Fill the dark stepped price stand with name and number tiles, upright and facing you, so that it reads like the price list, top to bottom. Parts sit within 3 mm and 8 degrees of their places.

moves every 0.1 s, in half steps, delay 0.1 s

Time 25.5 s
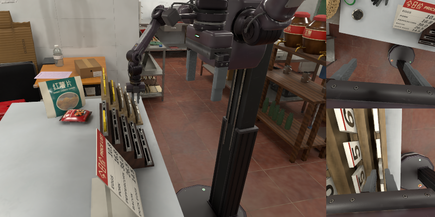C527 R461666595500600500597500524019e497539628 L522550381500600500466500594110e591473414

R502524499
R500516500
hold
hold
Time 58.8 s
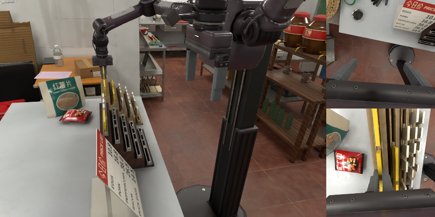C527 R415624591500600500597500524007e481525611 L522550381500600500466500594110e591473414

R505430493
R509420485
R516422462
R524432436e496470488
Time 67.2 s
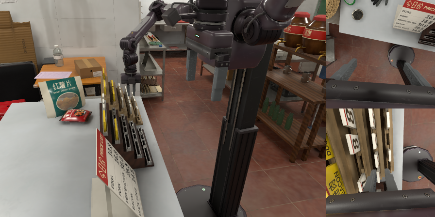C527 R457645580500600500597500523019e495532626 L522550381500600500466500594110e591473414

R508530601
R506538592
R505546572
R503548549
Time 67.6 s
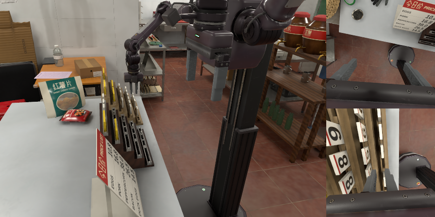C527 R458652602500600500597500523019e505533633 L522550381500600500466500594110e591473414

R501542527
R503534513
R504522505
R503512500
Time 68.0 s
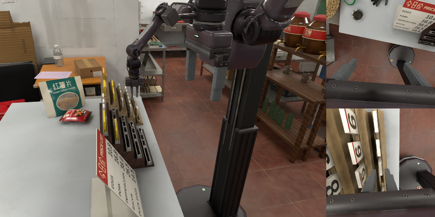C527 R458662609500600500597500523019e502536631 L522550381500600500466500594110e591473414

hold
hold
hold
hold
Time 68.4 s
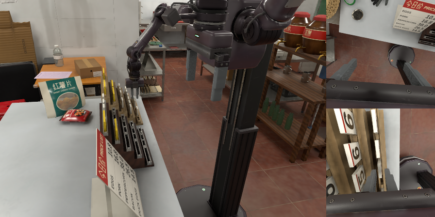C527 R458664609500600500597500523019e501536631 L522550381500600500466500594110e591473414

hold
R502500499
R502500496
R502498496
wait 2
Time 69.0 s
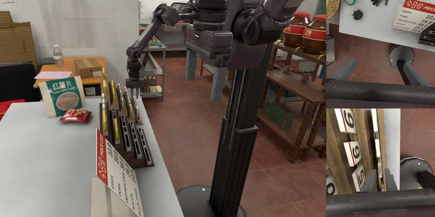C527 R458664609500600500597500523019e501536631 L522550381500600500466500594110e591473414

hold
R502508499
R500516500
R500524500
R502528499
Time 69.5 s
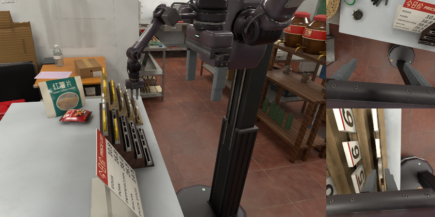C527 R458666609500600500597500523019e500537630 L522550381500600500466500594110e591473414

R502522499
R503514500
R503506500
hold
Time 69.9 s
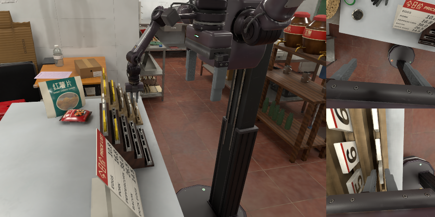C527 R457671609500600500597500523019e497540627 L522550381500600500466500594110e591473414

hold
hold
R503498500500500500481
hold
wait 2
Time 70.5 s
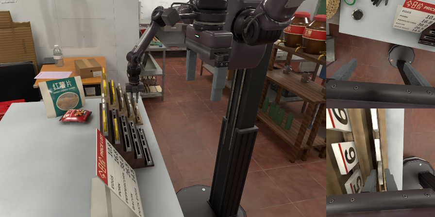C527 R458671609500600500597500523019e497540627 L522550381500600500466500594110e591473414

hold
hold
hold
R502488499
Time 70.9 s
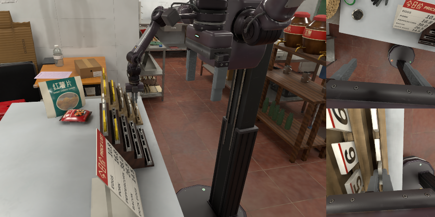C527 R458671609500600500597500523007e497540627 L522550381500600500466500594110e591473414

R502474499
R501458502
R501446502
R503430498
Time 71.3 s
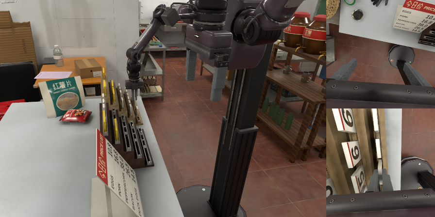C527 R458665609500600500597500523007e500538630 L522550381500600500466500594110e591473414

R503418490
R498414471
R497416447
R494432424
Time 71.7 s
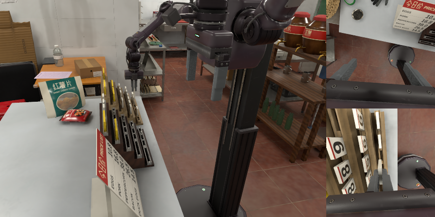C527 R457647604499600500597501523007e508533635 L522550381500600500466500594110e591473414

R491450408
R491466398
R492476395
R493480394
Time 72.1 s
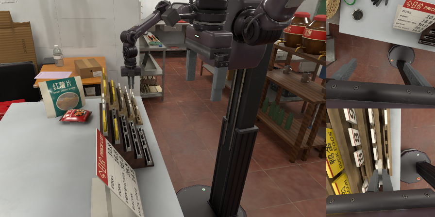C527 R455637584500600500597500523007e502532632 L522550381500600500466500594110e591473414

R494480395e433500443
R493480397e435494439
R492478395
R492480395
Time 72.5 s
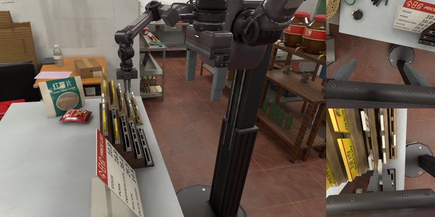C527 R453633560500600500597500523007e488532620 L522550381500600500466500594110e591473414

R493480397
R493480397
R493480397
R493480397e460496404
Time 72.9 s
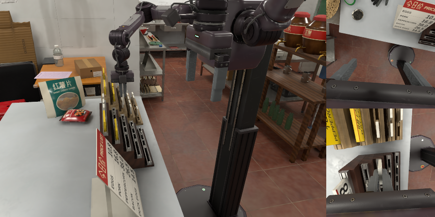C527 R451628536500600500597500523007e477533603 L522550381500600500466500594110e591473414

R491480398e468492403
R492484395e474478396
R492488399e481466391
R491498413e489480405
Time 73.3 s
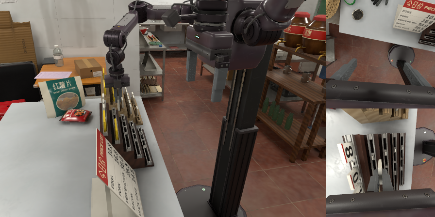C527 R449625513500600500597500523007e469530582 L522550381500600500466500594110e592473414

R495514432e495508422
R498524458e501516446
R498526478e500520464
R499524493e502520480
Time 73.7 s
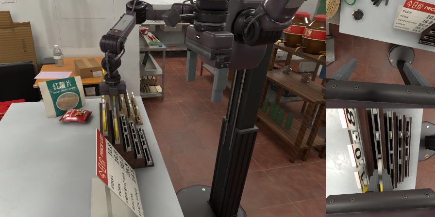C527 R447629499500600500597500523007e468529565 L522551380500600500466500594110e592473414

R500514500e503512490
Re501504492
R502500503
hold
